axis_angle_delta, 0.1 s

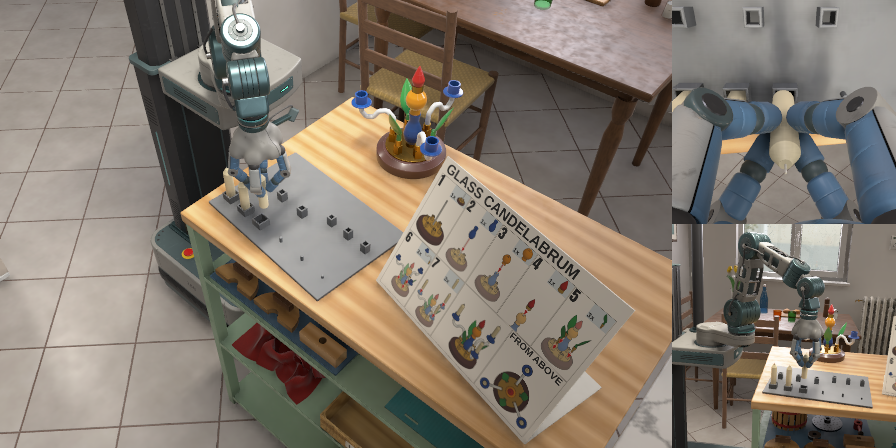R 476 -263 116, 1 0 -100, 64 -77 0, 13, tips 0 -16 156, 16 0 155, 0 17 156, -16 0 156. Base. Camera 1267 -898 1042, -47 51 -72, 74 67 0

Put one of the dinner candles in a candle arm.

position: -0.1 4.0 2.5; rotation: 0.03 0.09 1.00 0.5; gripper: 0.0; thumb: 0.0 2.3 -1.5; index: -3.4 0.0 -2.5; middle: 0.0 -3.7 -2.7; ring: 3.4 0.0 -2.5
